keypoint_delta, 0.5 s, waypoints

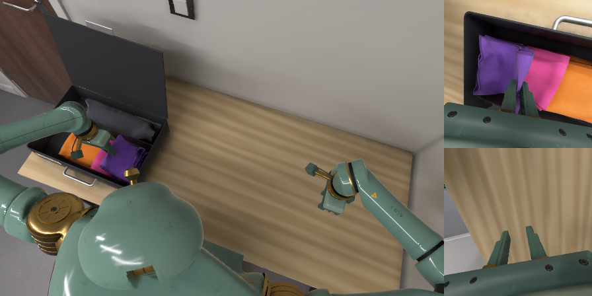R 314 846 221, 0 100 1, 36 -1 93, 30. L -364 941 412, 26 96 -10, -89 28 35, 8. Base. Camera 1838, 2 91 41, 100 -2 0

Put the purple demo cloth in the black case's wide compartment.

R501501499500500503500499503 L469523513505499499497501502 B500499500
